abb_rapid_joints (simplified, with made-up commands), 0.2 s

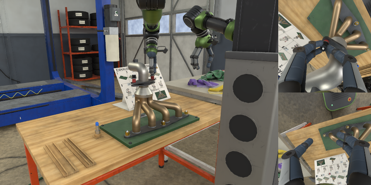R joints 3 -24 132 -42 -109 -96, 290 -300 321, 0 1 -100, 18 98 0, 62, tips 0 -40 145, 12 39 146, -12 39 147. L joints -42 48 31 -2 -109 -5, 529 -186 277, 11 -14 -98, -67 72 -17, 9, tips 0 13 145, 12 -12 146, -12 -13 146. Torso joints 829. Base. Camera -313 571 453, 76 -60 -25, -62 -78 -1
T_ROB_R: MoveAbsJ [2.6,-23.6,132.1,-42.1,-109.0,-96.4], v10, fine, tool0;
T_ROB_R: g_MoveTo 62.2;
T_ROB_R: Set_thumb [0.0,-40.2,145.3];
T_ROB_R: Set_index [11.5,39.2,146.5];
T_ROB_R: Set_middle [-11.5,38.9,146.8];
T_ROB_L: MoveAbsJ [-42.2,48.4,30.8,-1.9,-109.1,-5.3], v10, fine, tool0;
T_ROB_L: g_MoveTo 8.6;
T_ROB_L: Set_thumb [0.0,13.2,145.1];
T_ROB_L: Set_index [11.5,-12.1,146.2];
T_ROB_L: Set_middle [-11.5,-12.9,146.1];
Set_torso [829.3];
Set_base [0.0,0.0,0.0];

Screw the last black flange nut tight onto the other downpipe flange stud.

T_ROB_R: MoveAbsJ [2.5,-23.7,132.2,-42.1,-109.0,-96.4], v10, fine, tool0;
T_ROB_R: g_MoveTo 62.4;
T_ROB_R: Set_thumb [0.0,-40.5,145.3];
T_ROB_R: Set_index [11.5,39.0,146.8];
T_ROB_L: MoveAbsJ [-42.8,48.3,31.1,-8.6,-108.5,-17.5], v150, fine, tool0;
T_ROB_L: g_MoveTo 0.0;
T_ROB_L: Set_thumb [0.0,-2.0,138.8];
T_ROB_L: Set_index [11.5,-1.8,142.1];
T_ROB_L: Set_middle [-11.5,-2.6,142.2];
Set_base [0.2,-0.1,0.0];
